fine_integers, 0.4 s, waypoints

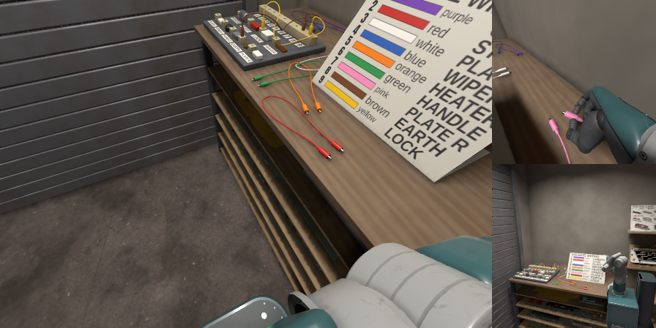R 339 -795 894, 47 23 -85, 46 -89 1, 2, tips 17 34 106, 18 57 108, 6 46 62, -10 43 55, -22 42 50. Base. Head -25 52. Camera 119 -38 1219, 56 -26 -79, -42 -91 0
33860,-79539,89355,-28294,-6958,-8108,188,1732,3437,10594,1838,5689,10807,615,4562,6182,-1021,4293,5539,-2213,4186,5034,0,0,0,-4368,9058

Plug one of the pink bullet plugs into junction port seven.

30059,-78291,93953,-28282,-7037,-7990,59,1965,4651,9959,2142,4371,9898,615,4561,6285,-1073,4237,5594,-2178,4184,5029,9,-12,0,-4357,9059
